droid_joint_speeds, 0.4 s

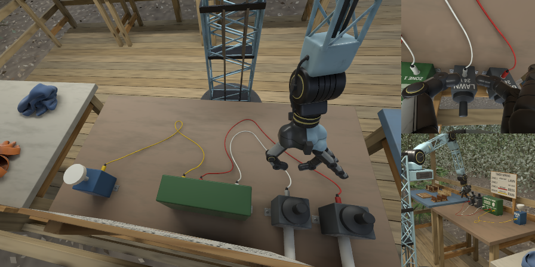R joints -24 62 -5 103 7 -8 -77, 753 228 118, 39 6 -92, -4 100 5, 29, tips 0 -27 158, 30 124 158, 0 25 160, -30 124 157. Torso joints 812. Camera 967 37 698, -48 -17 -86, -13 98 -13

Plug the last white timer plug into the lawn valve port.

[-0.09, -0.38, 0.00, 0.42, -0.01, 0.16, 0.05, 0.61, 0.000, -0.028, 0.023, 0.000, 0.000, 0.000, 0.000, 0.028, 0.023, 0.000, 0.000, 0.000, 0.000]
